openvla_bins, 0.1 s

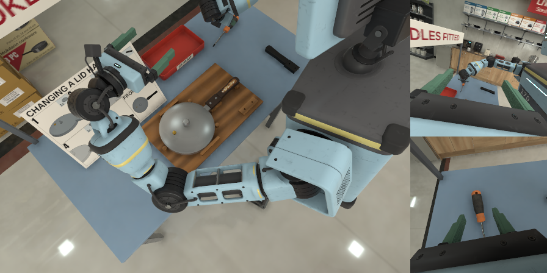R 97 -524 1147, 38 -22 90, 83 52 -22, 60. L -133 -225 621, 56 -75 36, 83 51 -23, 110. Base. Camera 952, 0 -35 -94

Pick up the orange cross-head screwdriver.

128 128 129 128 128 128 140 128 128 128 128 128 128 255 128 128 128
